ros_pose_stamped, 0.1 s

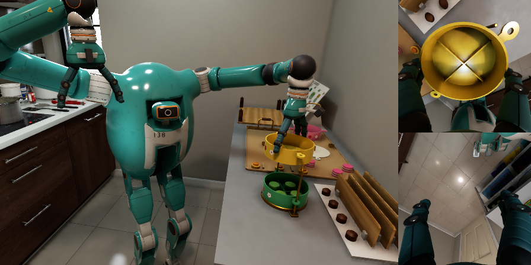R 288 -301 357, 0 0 -100, 0 100 0, 126, tips 0 -75 146, 12 74 147, -12 74 147. L 547 226 214, 0 0 -100, 18 -98 0, 126, tips 0 80 142, 12 -82 142, -12 -82 142. Base. Camera 984 -420 519, -77 52 -36, 55 83 3
right_pose: {position: {x: 0.2882, y: -0.3010, z: 0.3566}, orientation: {x: 0.000, y: -1.000, z: 0.001, w: 0.001}}
right_gripper: {position: 0.1261}
right_thumb: {thumb_x: 0.0000, thumb_y: -0.0749, thumb_z: 0.1456}
right_index: {index_x: 0.0115, index_y: 0.0736, index_z: 0.1467}
right_middle: {middle_x: -0.0115, middle_y: 0.0736, middle_z: 0.1467}
left_pose: {position: {x: 0.5473, y: 0.2264, z: 0.2143}, orientation: {x: -0.996, y: -0.091, z: -0.001, w: 0.001}}
left_gripper: {position: 0.1261}
left_thumb: {thumb_x: 0.0000, thumb_y: 0.0800, thumb_z: 0.1422}
left_index: {index_x: 0.0115, index_y: -0.0816, index_z: 0.1421}
left_middle: {middle_x: -0.0115, middle_y: -0.0817, middle_z: 0.1416}
base: {forward: 0.0000, left: 0.0000, turn_left: 0.000}

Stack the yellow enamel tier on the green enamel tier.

right_pose: {position: {x: 0.2885, y: -0.3009, z: 0.3565}, orientation: {x: 0.000, y: -1.000, z: 0.002, w: 0.001}}
left_pose: {position: {x: 0.5525, y: 0.2348, z: 0.2042}, orientation: {x: -0.996, y: -0.091, z: 0.003, w: 0.005}}
left_thumb: {thumb_x: 0.0000, thumb_y: 0.0528, thumb_z: 0.1499}
left_index: {index_x: 0.0115, index_y: -0.0574, index_z: 0.1502}
left_middle: {middle_x: -0.0115, middle_y: -0.0631, middle_z: 0.1479}
base: {forward: 0.0000, left: -0.0001, turn_left: 0.000}
